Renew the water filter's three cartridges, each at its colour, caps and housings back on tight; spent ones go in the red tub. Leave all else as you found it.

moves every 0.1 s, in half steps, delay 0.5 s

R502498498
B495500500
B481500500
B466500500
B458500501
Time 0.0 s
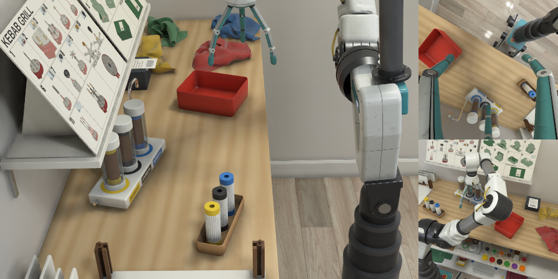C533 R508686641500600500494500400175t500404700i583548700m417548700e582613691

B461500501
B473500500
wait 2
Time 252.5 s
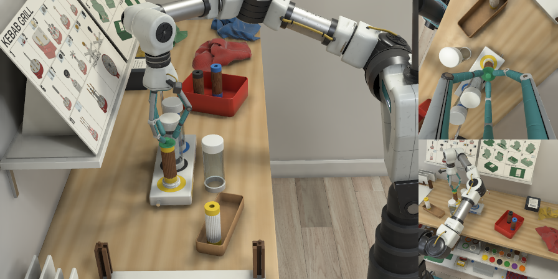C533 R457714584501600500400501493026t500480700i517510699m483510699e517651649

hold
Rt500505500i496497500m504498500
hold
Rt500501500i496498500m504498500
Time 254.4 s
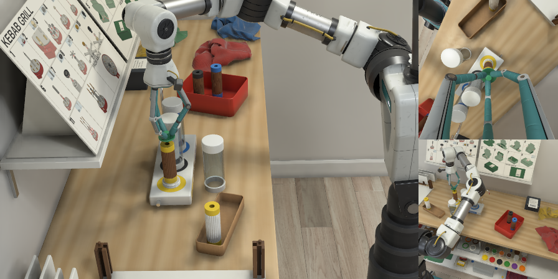C533 R458710583500600500400500493011t500490698i511505698m489506698e517650649

R568514379e494500428
R568518379e495502424
R563520388
R555520401
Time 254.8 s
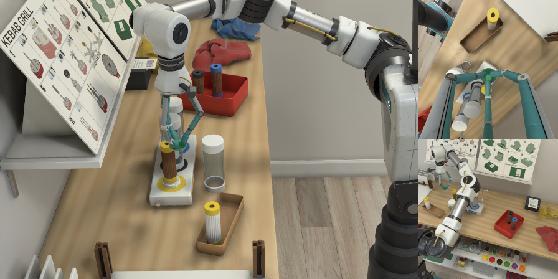C533 R467708566500600500400500493011t500490698i511505698m489506698e517647641

R542516425
R527514452
R517508475i487495495m513496496
R509504491498500500500
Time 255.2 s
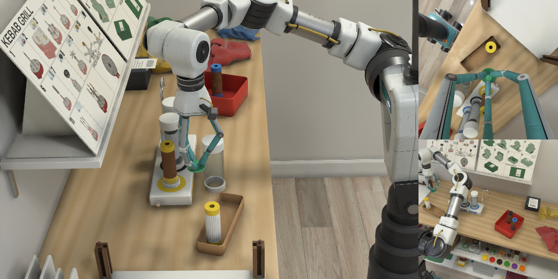C533 R479711546500600501400500492011t500490698i511505698m489506698e516646628

hold
hold
hold
hold
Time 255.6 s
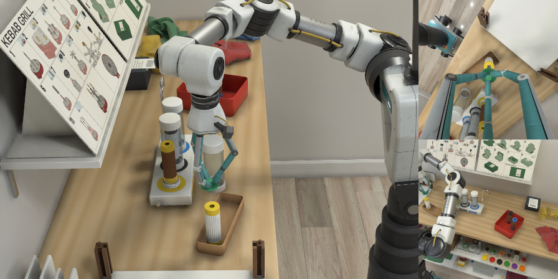C533 R485714535500600501400500492011t500490698i511505698m489506698e516647618

hold
hold
R501516496
R501534494
R501550492
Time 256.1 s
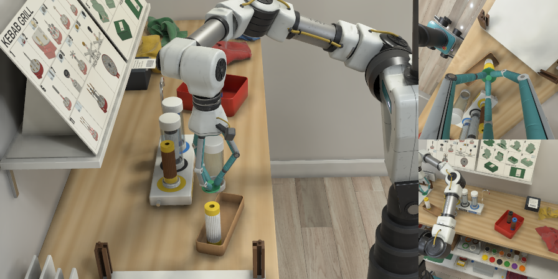C533 R486714534500600500400500492011t500490698i511505698m489506698e516647618

R501552494i486496495
R503544495
R504534497
R502528498
R502522498
R502516498
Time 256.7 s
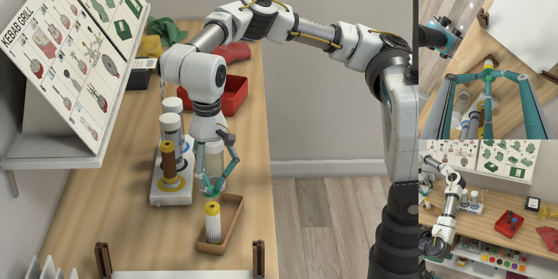C533 R485719534500600500400500492011t500490698i511505698m489506698e515649618

hold
hold
Rt500504499i490497497m510497497
Rt500501500i497499499m503499499
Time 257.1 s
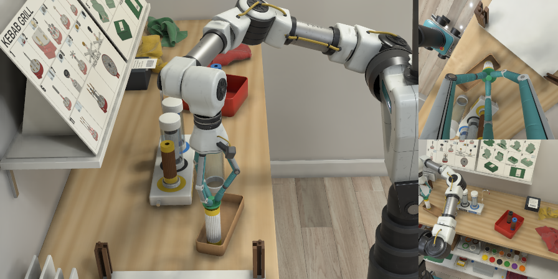C533 R486726533500600500400500492011t500490698i511506698m489506698e514653618

R502500498t500499500i501500500m499500500
Rt500499500i501501500m499501500
Rt500498500i501501500m498501500
Rt500498500i502502500m498502500
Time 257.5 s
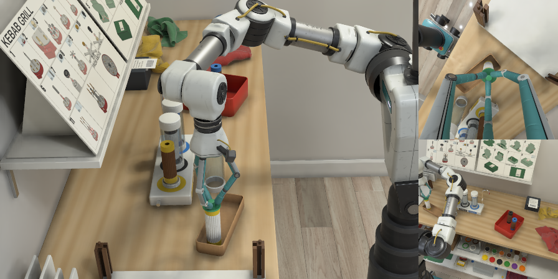C533 R485727533500600500400500492012t500489698i511506698m488506698e514653618

Rt500494500i505504500m495504500
Rt500487501i512508501m488508501
Rt500486501i515509501m485509501
Ri514508501m486508501
Rt500496501i505503501m496502501
Ri498499501m502499501
Ri496497500m504497500
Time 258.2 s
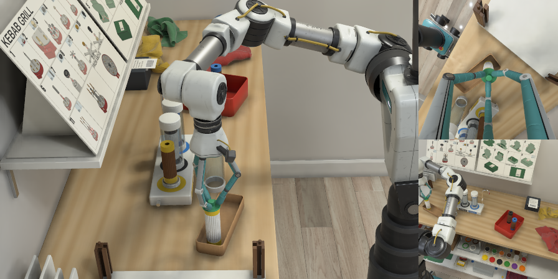C533 R485727533500600500400500492022t500483698i515509698m485509698e514653618

hold
Rm501499500
hold
R504496499
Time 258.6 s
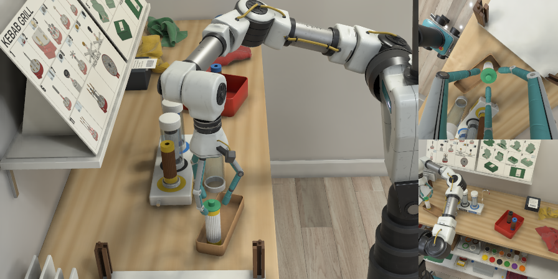C533 R485728533500600500400500492052t500471699i529517700m471517700e514654618

R504480499
R500460502
R487438524
R473426550e510468531
R457432581
R448446602
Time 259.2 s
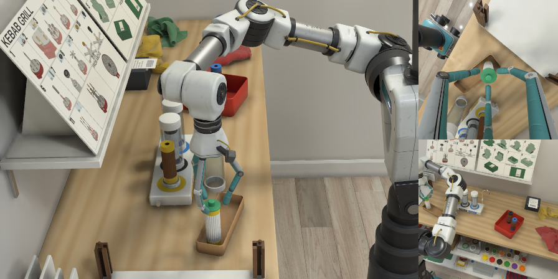C533 R485728533500600500400500492046t500471700i526515699m474515700e514653618

R441458611
R440462616502500500500
R440464616
R442464615
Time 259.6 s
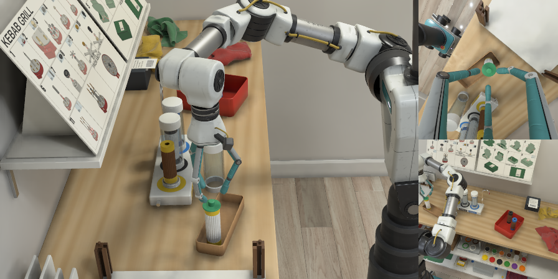C533 R484719537500600500400500492046t500471700i526515699m474515700e515650621

R439466614e512496557
R441474611
R447510596
R460552576
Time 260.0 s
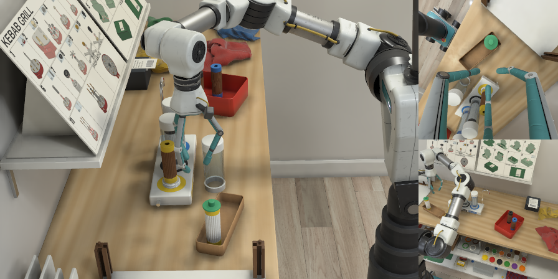C533 R474711554500600499400500492046t500471700i526515699m474515700e516647633

R476584546
R489590522
R499566504
R502540498
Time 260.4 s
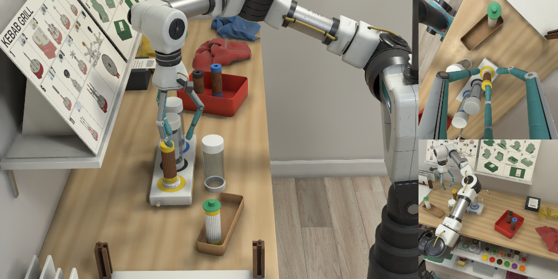C533 R463706574500600500400500492046t500471700i526515699m474515700e518647644

R504518497
hold
hold
hold
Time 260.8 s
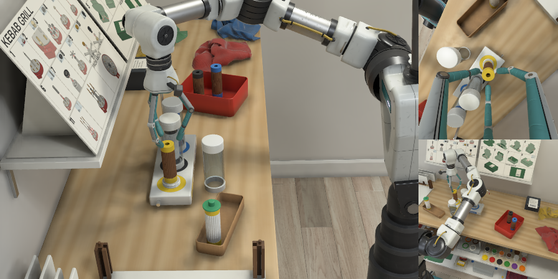C533 R457717584500600500400500492046t500471700i526515699m474515700e516653650

hold
Rt500506500i495497500m505498500
Ri491495500
Rt500506500i496498500m505497500
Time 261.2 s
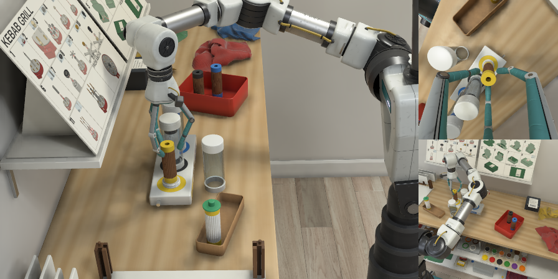C533 R457722584500600500400500492046t500471700i526515699m474515700e516655651

Rt500504500i496498500m504497500
R502498498t500503499i496498499m504497499
Rt500507498i490495497m509495497
Rt500509497i488493496m512493496
hold
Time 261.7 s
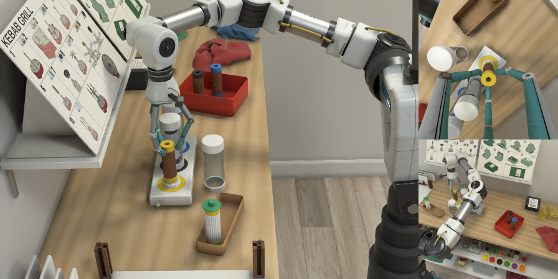C533 R457722584500600500400500492035t500476700i520511699m479513700e516655652

R502488498t500506498i492495497m509495497
R502470498
R502442498
R503416495
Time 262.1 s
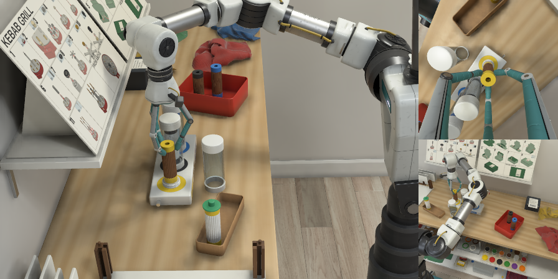C533 R457722584500600500400500492031t500478699i518511699m480512700e516655652

R504394499500504500500e513456480
R507378507500510500500t500507498i491494497m510495497e520446481
R508368517500516500500t500508498i489494497m511494496
R512366529500520500500t500509498i488493496m512493496
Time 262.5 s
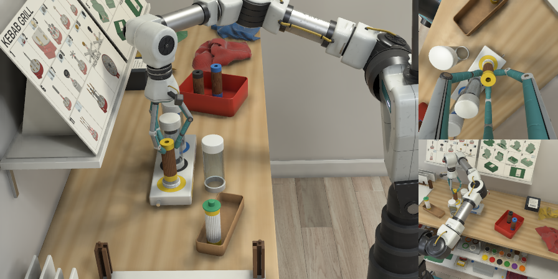C533 R457720584500600500400500492031t500479699i518511699m480512699e516655651

R518370540500522500500i487493495m513492495
R522380555502522500500
R529396575502522500500t500510497i487493496m513493496
R534416594502522500500i488493496
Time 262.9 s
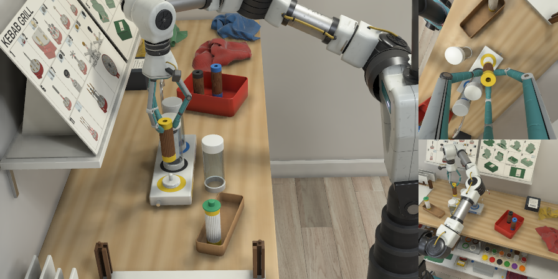C533 R457703585500600500400500495031t500479699i518510699m481512699e518648649

R538440610500522500500e549470576
R541466619500522500500e557474591
R544490625500522500500e561486600
R544510625500522500500
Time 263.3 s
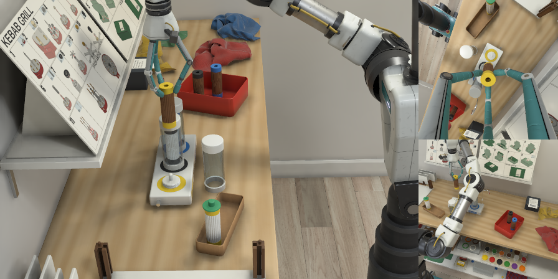C533 R459682593500600500400500507030t500479699i518510699m481511699e523639648

R542526623500522498500
R541536619502522498500
R541544617502522498500
R543548615502522500500e558538593
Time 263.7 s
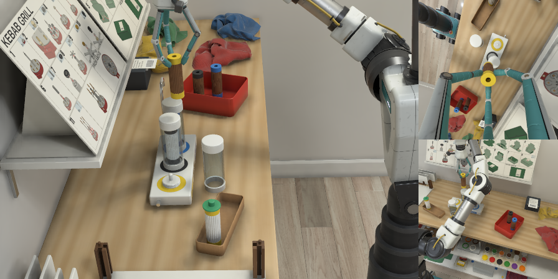C533 R465673612499600500402500520030t500479699i518510699m481512699e531633660

R540552613500522500500e561540588
R540554613500522500500e562542582
R540556613500522500500e559548576
R538558614500522500500e563550572
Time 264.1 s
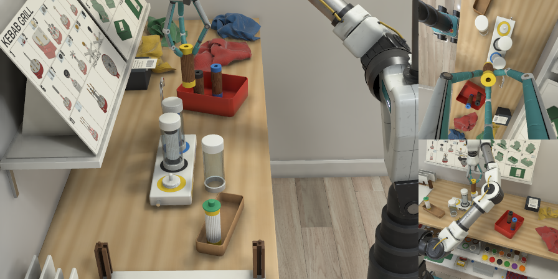C533 R471677633500600500405500533030t500479699i518510699m481512699e540635678

R540558611500522500500
R540558611502522500500
R540558611502522500500
R540560611502522498500
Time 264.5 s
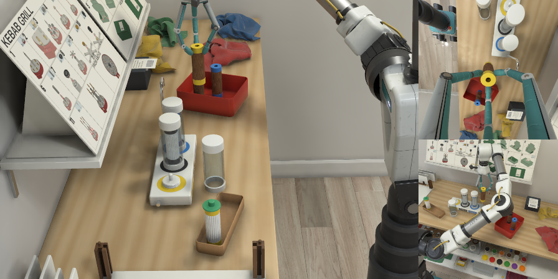C533 R477686653500600500410500545030t500479699i518510699m481512699e550641693

R538562610500522500500
R537562604500522500500e558552540
R531558589502518500500e551542531
R525548563
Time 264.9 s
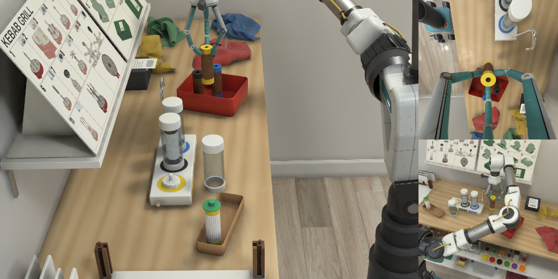C533 R483697672499600500417500556030t500479699i518510699m481512699e561649705

R515532536
R508516515
hold
R502498500500500500500
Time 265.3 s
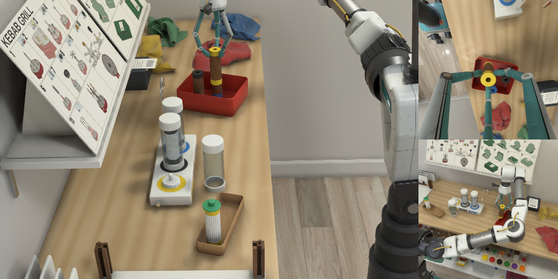C533 R489708691500600500425500566030t500479699i518510699m481512699e571659714

hold
hold
R502512498
R503532495
